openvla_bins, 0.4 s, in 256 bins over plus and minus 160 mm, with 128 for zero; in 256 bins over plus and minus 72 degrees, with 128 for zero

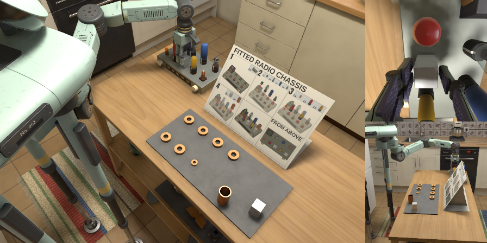R 9 -299 1290, 0 63 78, 74 -52 42, 43. Base. Camera 908, 0 -63 -77

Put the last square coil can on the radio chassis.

128 120 118 128 128 128 92 128 128 128
